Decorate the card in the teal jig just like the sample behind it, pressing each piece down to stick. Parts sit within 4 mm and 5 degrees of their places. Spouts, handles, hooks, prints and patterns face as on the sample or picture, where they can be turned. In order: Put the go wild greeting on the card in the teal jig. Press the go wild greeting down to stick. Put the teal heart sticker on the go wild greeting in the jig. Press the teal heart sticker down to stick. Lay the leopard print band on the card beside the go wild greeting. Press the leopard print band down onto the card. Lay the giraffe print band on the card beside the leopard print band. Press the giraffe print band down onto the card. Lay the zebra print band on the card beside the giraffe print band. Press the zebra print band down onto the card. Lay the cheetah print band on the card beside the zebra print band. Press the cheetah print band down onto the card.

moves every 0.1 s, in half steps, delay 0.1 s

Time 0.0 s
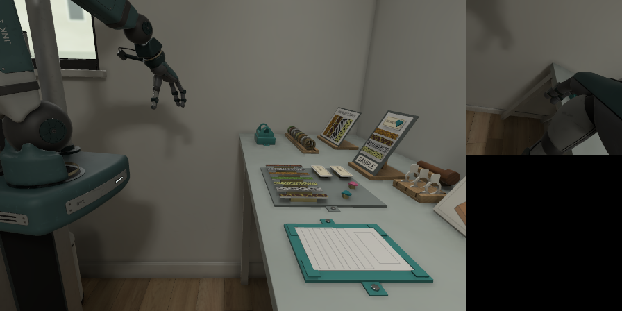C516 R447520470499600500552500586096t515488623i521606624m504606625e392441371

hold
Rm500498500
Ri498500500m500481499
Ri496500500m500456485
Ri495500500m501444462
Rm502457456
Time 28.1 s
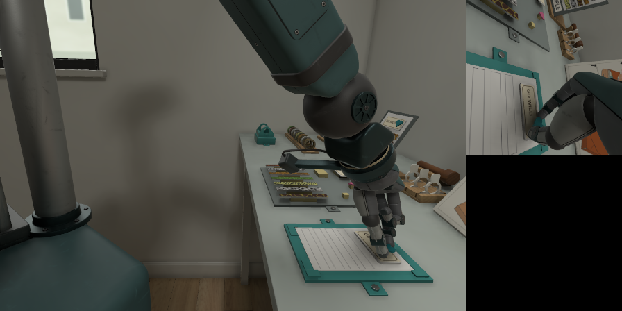C516 R557556336520595477572502569007t515532624i515562626m507544569e465447301

hold
R500500500i500498499
Rt500502500i500499500
Rt500499500i500501500
Rt500497500i500502500
Rt500496500i500503500
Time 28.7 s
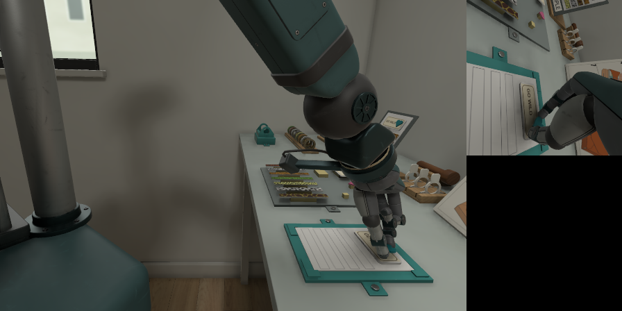C516 R557556336520595477572502569007t515531625i515564626m507544569e466447301

Ri500503500
Rm500500501
Rm500500502
Rm500499503
Rm500499503
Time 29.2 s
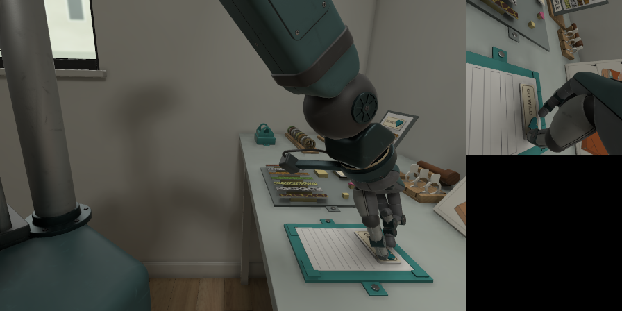C516 R557556336520595477572502569013t515528625i515567626m507544571e466447301

Ri500499500m500500502
R503494498m500501502
R505486496500502500500t500505500i500495500
R504488495t500506500i500494500
Ri500494500
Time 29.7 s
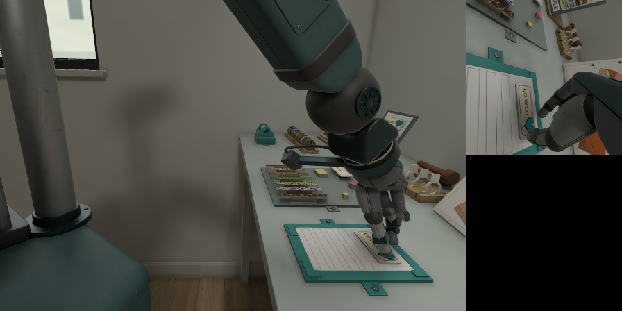C516 R558554335520595477572502569010t515529625i515564626m507544574e465447300

Rt500506500i500493500
R500500500t500505500i501494500
Rt500505500i501493500
Rt500506499i501493499
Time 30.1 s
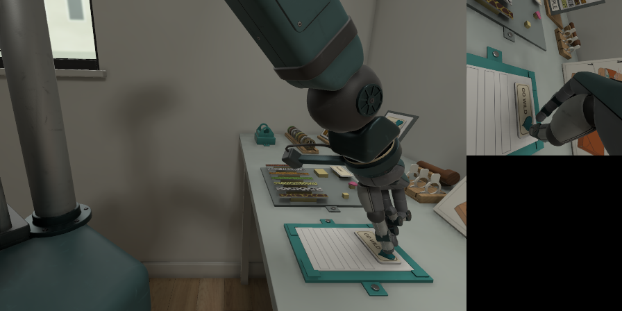C516 R558554335520595477573502569000t515536625i516557626m507544574e465447300

Rt500506499
Rt500501499
Rt501505498i501494498m500500499
Rt501503499i501495499m500500497
Rt501505499i501494498
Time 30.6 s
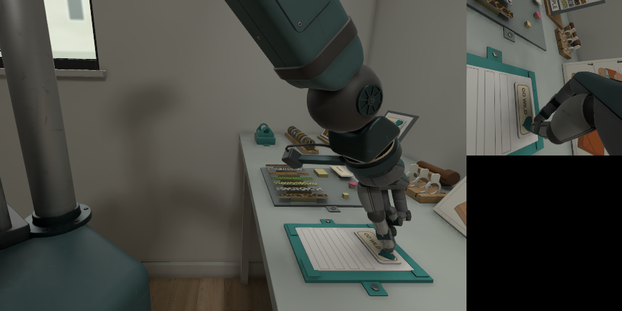C516 R558554335520595477573502569000t515540624i517551625m507544574e465447300

Rt500503499i500496499m500500497
Rm500500497
R492502499
R483508501i501496499m500500498
R484512499
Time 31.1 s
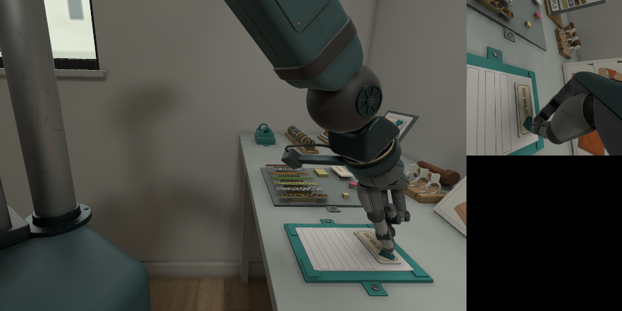C516 R557554335520595477572502569000t515539624i517551625m507544569e465447300

R493512500500500500500t501504499
R498512501
R498512501
R498514501
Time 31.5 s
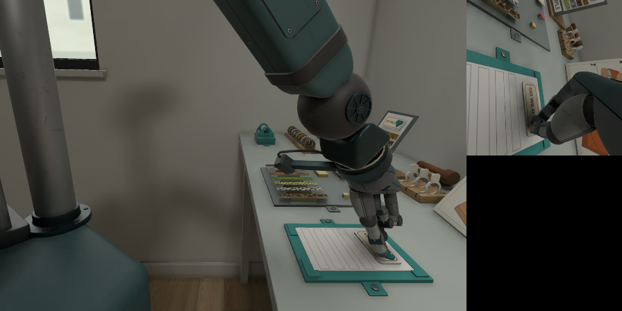C516 R556555335520595477572501569000t515539624i517550625m507544568e464446300

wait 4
Rt500505498
R497508500i500499499
R498496501t500504498
R497478510500496500500
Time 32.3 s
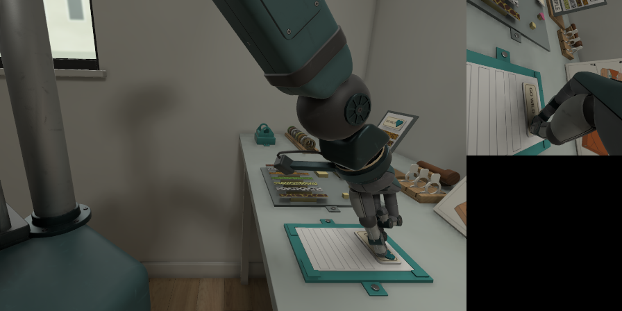C516 R555556335520595477572501569000t515538624i517549625m507544568e464447300

R494456522499492498500i501500500
R488452537498486494500
R483468561497480492500
R477486585496472488500
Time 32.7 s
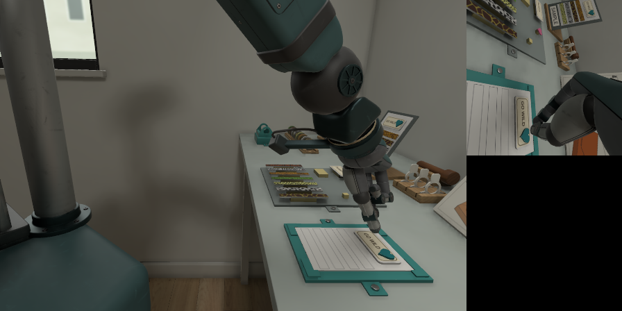C516 R554548341525594478567500574000t515538624i518549625m507544568e460445300

R472496609495464484500
R467500625494458482500i500501500
R463502633495458481500
R462504635498460481500t500503499i500502500
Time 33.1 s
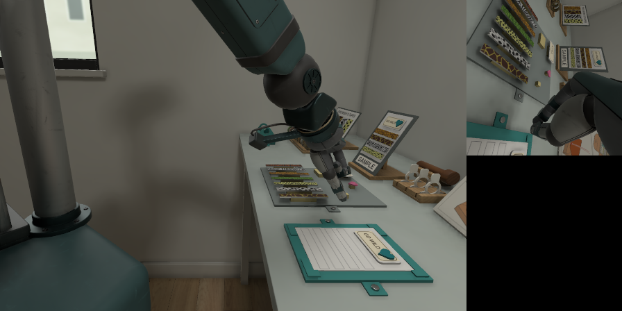C516 R549546365541590483544498590000t515538624i518549625m507544568e459446305

R462502635497460480500t500499499i499507501m500499502
R463506633497462480500t500493500i499513502m500499505
R462510632500464480500t500492500i499515501m499500506
R465512622501468482500i498513500
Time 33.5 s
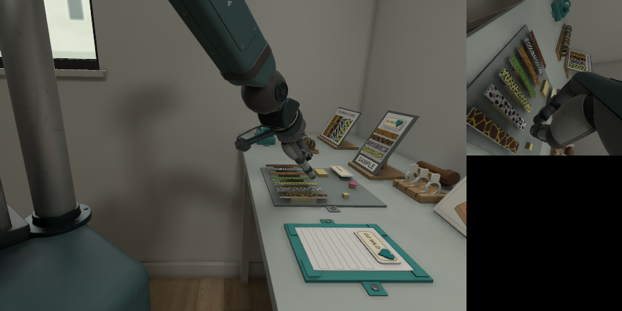C516 R543547393557582495516496599000t515535623i517554626m507543571e461449315

R470514603501474484500t500497501i498507499
R477516578500480487500i499503499
R482514552501486492500t500501500
R487508530501492494500
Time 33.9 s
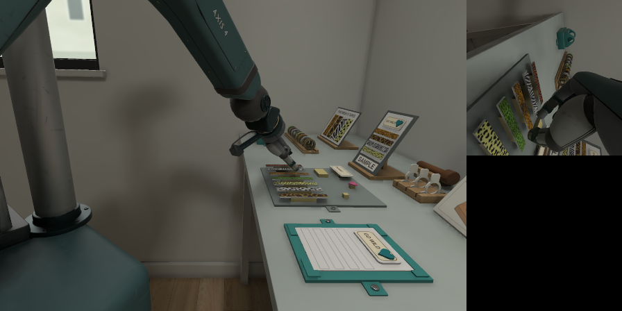C516 R538550413565576505498495600009t515530624i516563626m506544575e463455326

Ri499500500
hold
R498500501t500501500
R498500501
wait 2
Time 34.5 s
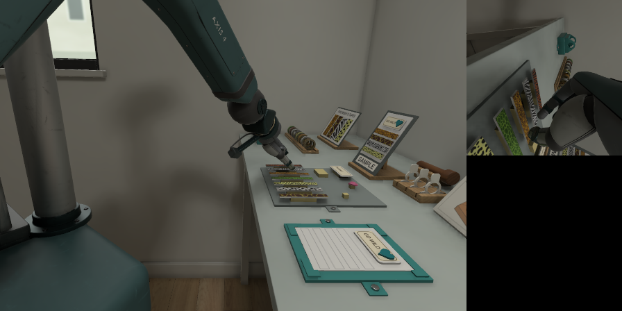C516 R537551415566575507496495600007t515532624i515563626m506544575e464456328

R500508500
R500516500
R501520502
R500520500
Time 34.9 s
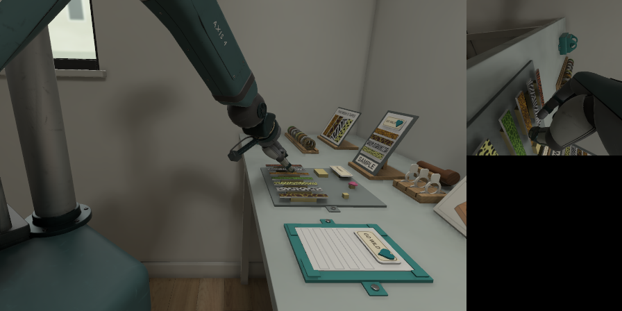C516 R537553415566575507496495600007t515532624i515563626m506544575e464457329

R500520500
R500516500
R500508500
hold
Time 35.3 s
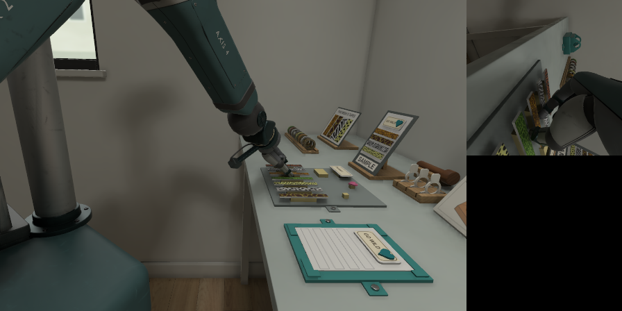C516 R537557416566575507496495600007t515532624i515563626m506544575e465459330

hold
Rt501503500i501496500
hold
Rt500503500
Rt500501500i500499499m500500499
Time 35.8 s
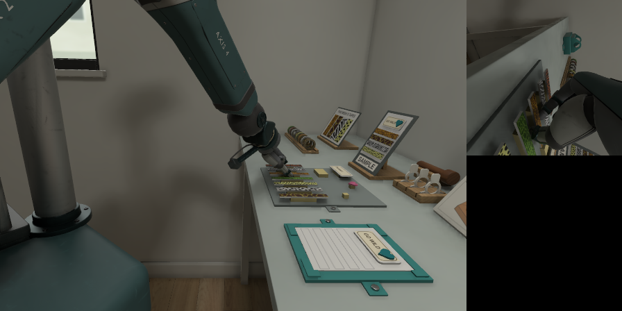C516 R537557415566575507496495600004t515533624i516561625m506544574e466459330

Rt500502499i500498499m500500497
Rt501503499i500496499
Rm501500497
Rm501499497
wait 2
R500488500
R500474497
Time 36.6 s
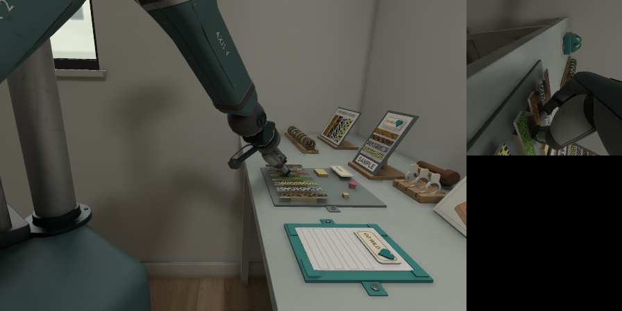C516 R537557415566575507496495600003t515533624i516560626m507543570e466459330

R501462492502504503500
R504460482503508508500
R507470462505516514500
R509480443510524520500
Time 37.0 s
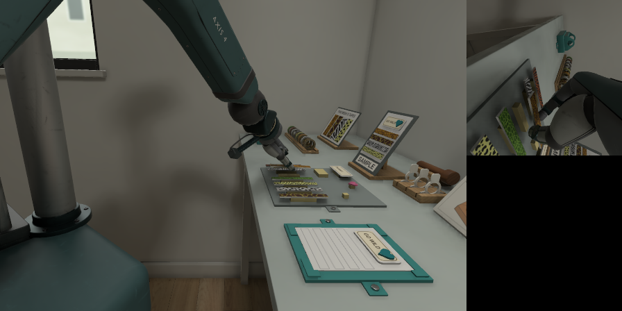C516 R537550414565576506499494600003t515533624i516560626m507543570e463455327

R515484423515534526500
R520482407517542532500
R520482397519548535500
R520482394519550535500
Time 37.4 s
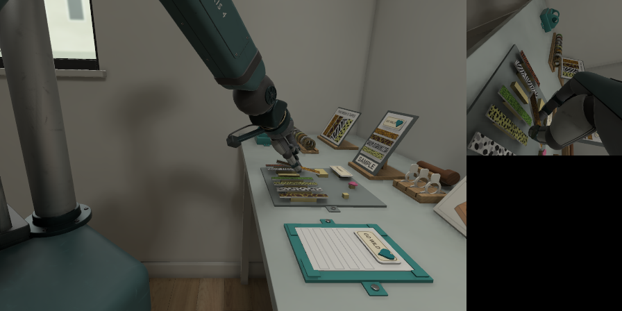C516 R539546398550587500524486596003t515533624i516560626m507543570e461450318

R522486393520552533500
R523488392521554531500
R524492389523556530500
R522494387522558529500t499503499
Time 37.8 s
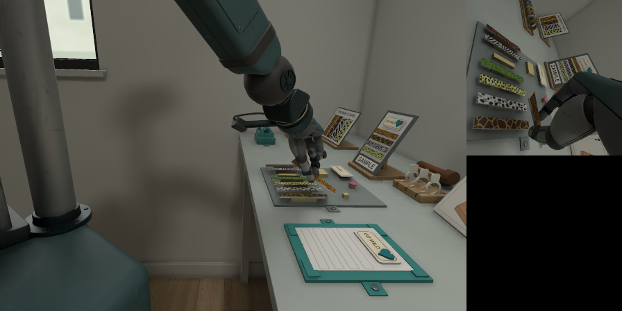C516 R542544376526596501562483576003t515533624i516560626m507543570e457445307

R522498387523558527500
R521500389525560526500
R519504390524558525500
R518504395521556521500
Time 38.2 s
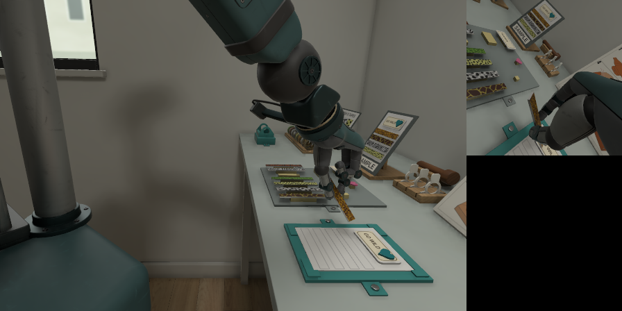C516 R545543354508599512591488539003t514533624i516560626m507543570e453443299

R516506412519546515500
R512510433514536512500
R508518461509522508500
R506524485505510504500
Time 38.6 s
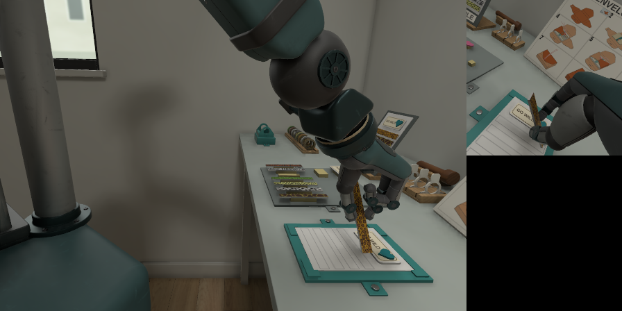C516 R548544337502597525600497504003t514533624i516560626m507543570e452442295

R504526505503504500500
R501524517504500499500
R499526521504500499500
R499528521504500499500
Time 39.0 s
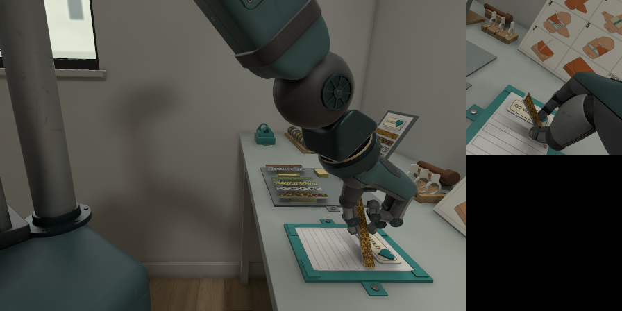C516 R548549337502596528600499499003t514533624i516560626m507543570e456443296

R500528513
R499524506
R500514500
R500504500
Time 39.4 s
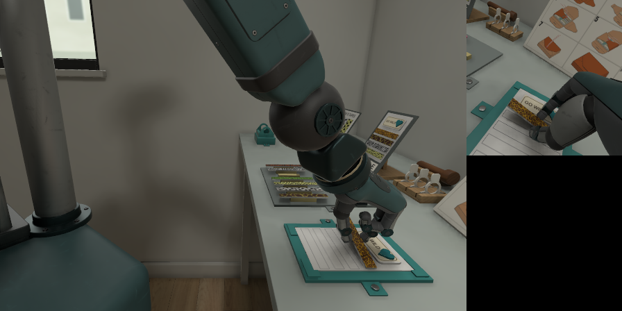C516 R548555340502595530600498499003t514533624i516560626m507543570e460445298

hold
hold
hold
hold
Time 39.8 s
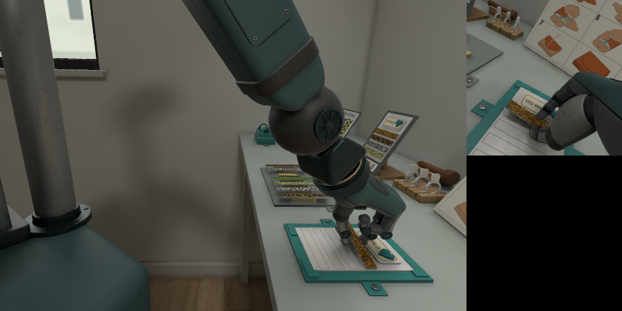C516 R548556340502595530600498499003t514533624i516560626m507543570e460445298

Rt500502500i500498500
Rt499500500i500499500
Rt500498500i500502500
Rt500496500i500504500
hold
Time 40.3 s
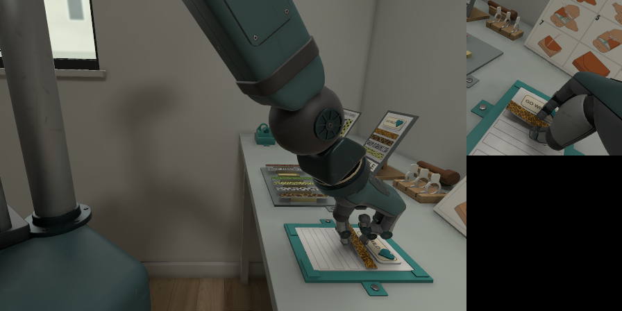C516 R548556340502595530600498499005t514532624i516560626m507543570e460445298

Rt501498500i500504500m500500501
Rt501500500m500500502
Rt501500500
Rm499500502
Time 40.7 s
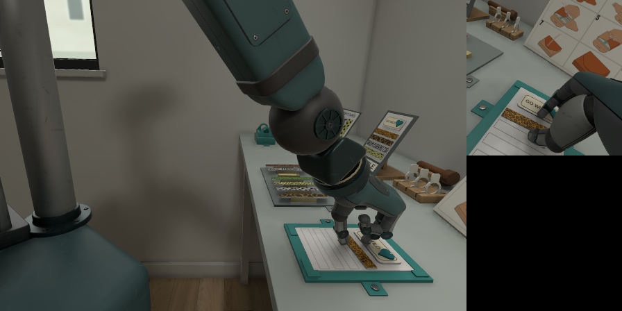C516 R548556340502595530600498499010t515529624i516565626m507543571e460445298

Rm499500502
R500498500m500500502
R500492500m500500502
R500490500t500504501i500494500
Rt500504500
Rt500505500i500493500
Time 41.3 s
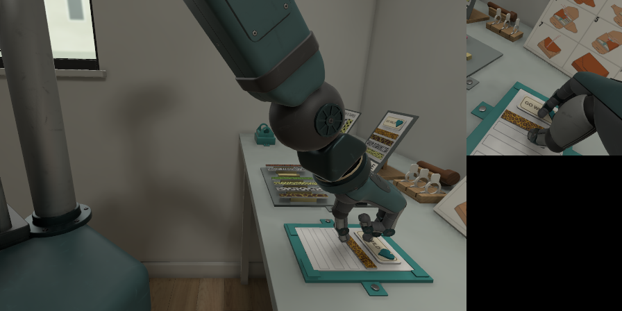C516 R548554340502595530600498499009t515530624i516565626m506543574e460444298

Rt500506500i500493500
Ri500493500
Rt500504500i501493499
Rt500505500i501494499
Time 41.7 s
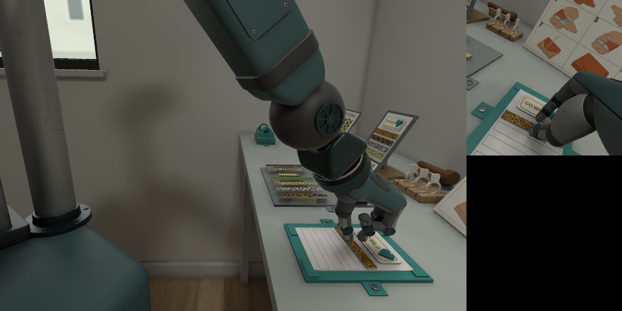C516 R548554340502595530600498499000t515536625i516556626m506543574e460444298

Rt500505500
Rt500505500
Rt501505498i501495498
Rt501505498m500500498
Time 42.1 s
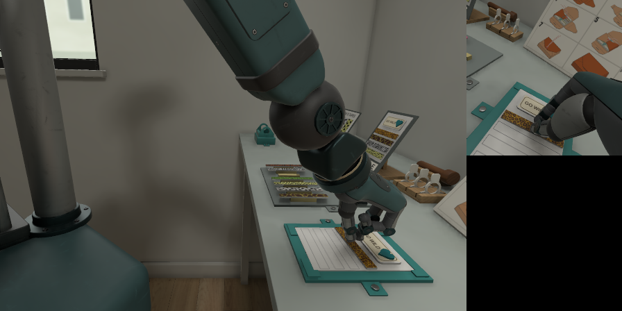C516 R548554340502595530600498499000t515540625i517552626m506543574e460444298

Rm500500497
Rm500500497
R497500500m500500497
R492504499m500500497
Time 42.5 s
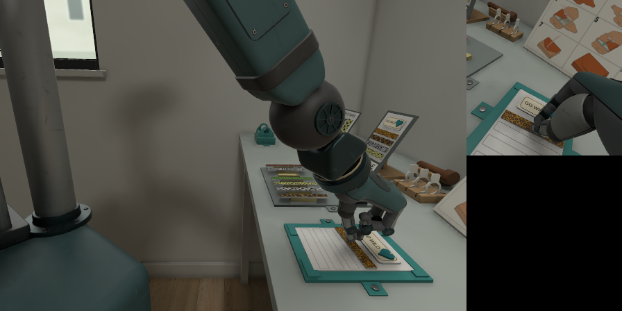C516 R548554340502595530600498499000t515540624i517551625m506543571e460444298

R492508499
R496512498
R499512498m500501499
R500510500
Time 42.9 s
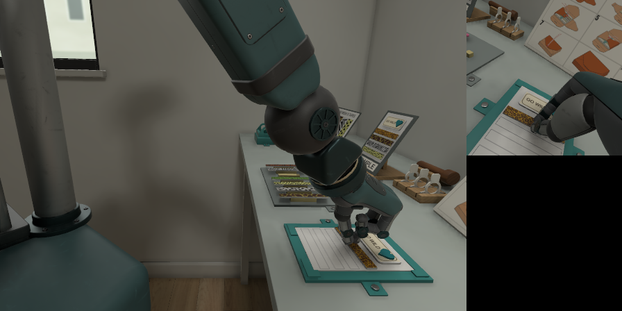C516 R547556340502595530600498499000t515540624i517551625m506543569e460445298

R498510501t500504498
Ri501497499
Rt500504498
hold
Rt500504499
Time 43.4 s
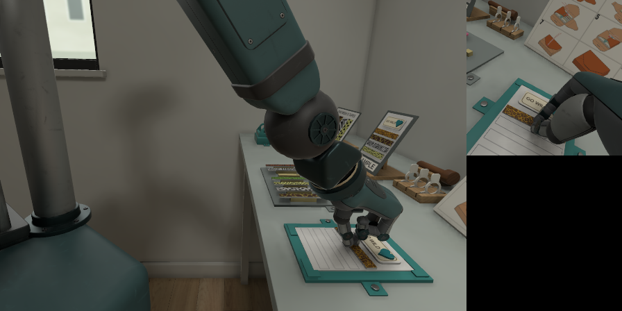C516 R547557340502595531600498499000t515539624i518550625m506544568e460445298

R498502501
R497490502498498501500
R498472507497494500500i500498499
R496450511495490494500t500503498
R495450519490480490500
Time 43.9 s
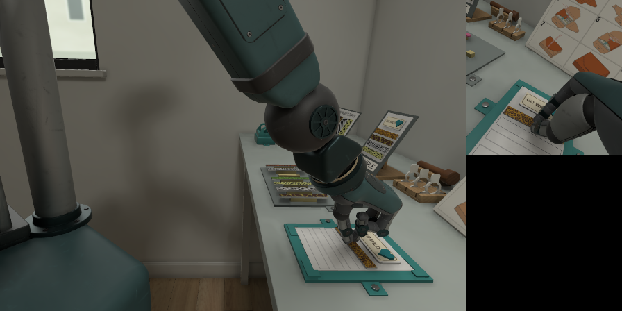C516 R547554340502596529600498501000t515540624i518551625m506544568e458444298

R493468530482468483500t500503499
R490486543476458475500
R486496554471448469500
R482498562467442463500t500503499
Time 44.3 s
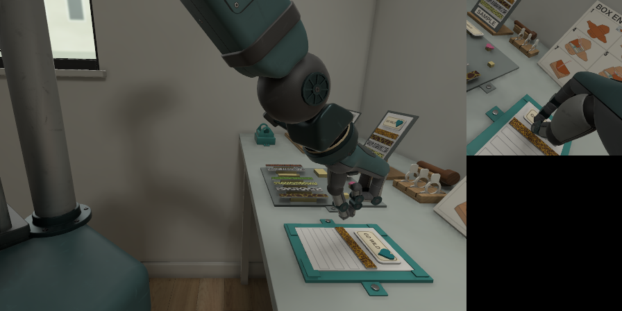C516 R546547346508598519596487524000t515540624i517551625m506544568e453443297

R480502563464440459500
R478504564464440457500t500502499i500499500m500500501
R478504564465442454500t500497500i499504501m500499503
R478504564465444454500t500492500i499510501m500499505
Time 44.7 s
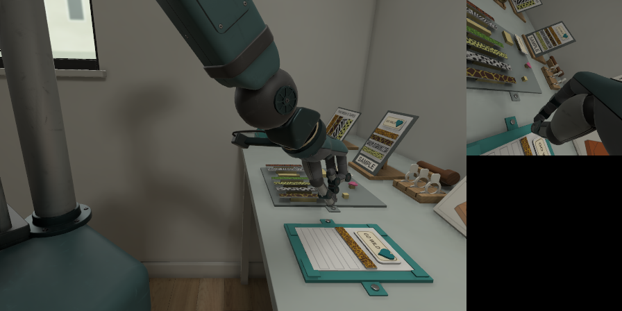C516 R543547358533594502570474567000t515540624i517552625m506544568e454443301

R477504563465448451500t500491500i499511500m500500505
R478508560467450450500i499508500
R478512557466452448500t500497501
R482518552471460452500m500500501
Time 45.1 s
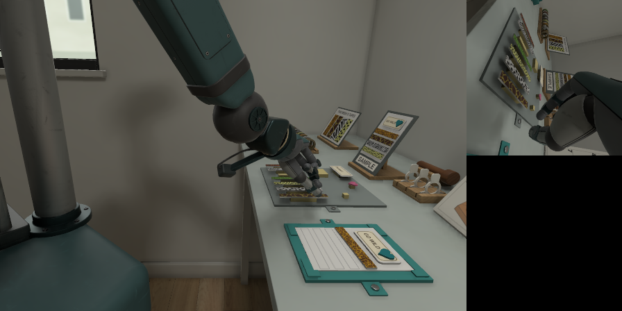C516 R540547370565576499528478594006t515532624i516562626m506544574e456445306

R484520545476468458500
R488518534481476469500t500501500
R491512522490486480500
R494506512494492489500
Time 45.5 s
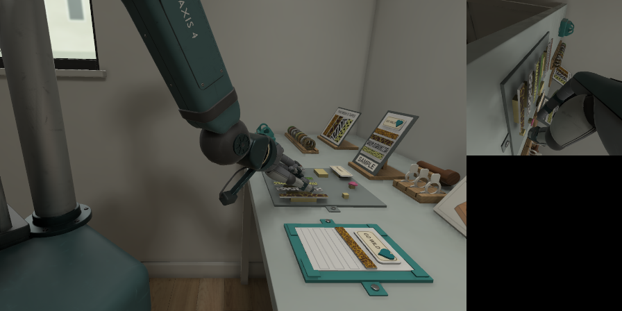C516 R538550380585553505499493600007t515531625i516563626m506544574e460448314

hold
hold
hold
R500508500
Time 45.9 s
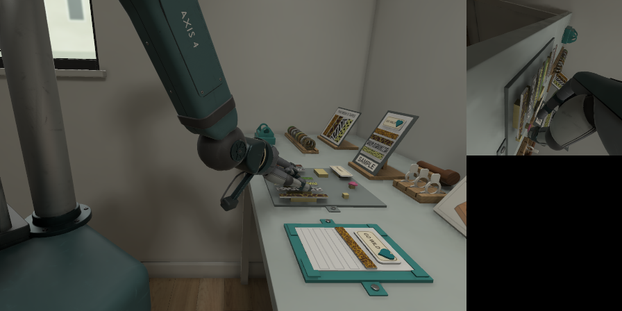C516 R538551381587549506495496600007t515531624i516563626m506544574e461449315

R500518500t500501500
R500524500
R497524500
R497520500
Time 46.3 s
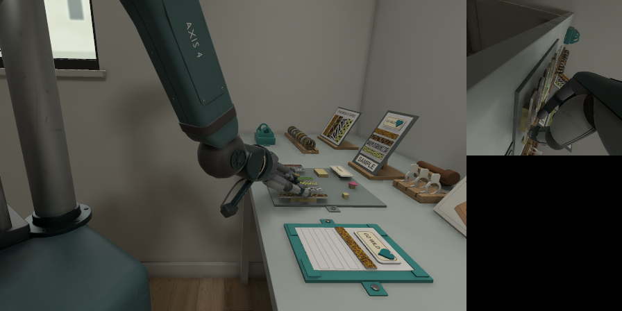C516 R538555382587549506495496600006t515532624i516563626m506544574e463450317

R500514500
R500508500
Ri500497500
Rt501503499i501497499m500500499
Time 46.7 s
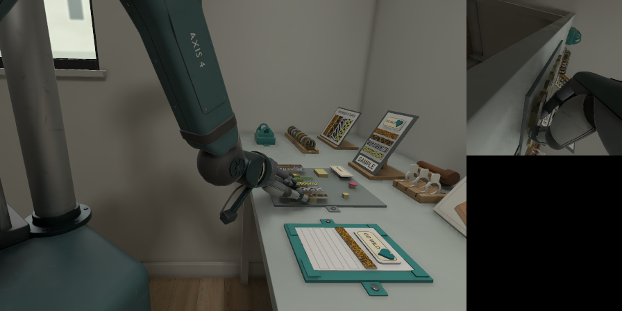C516 R537557382587549507495496600006t515532624i515563626m506544574e464452319

Rm500500497
Rt500504499i500498499
Rm500500497
Rm500500497
Rt501503500i500498500
R502500499
hold
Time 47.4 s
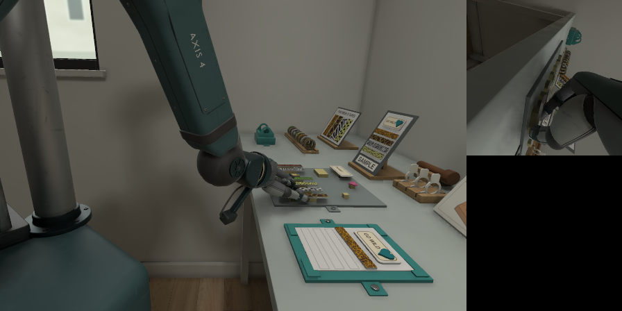C516 R537557381587549507495496600004t515533624i516560625m506544570e464452319

R500498500
R500488500
R502474499
R502462493504504505500
R502460486507508512500
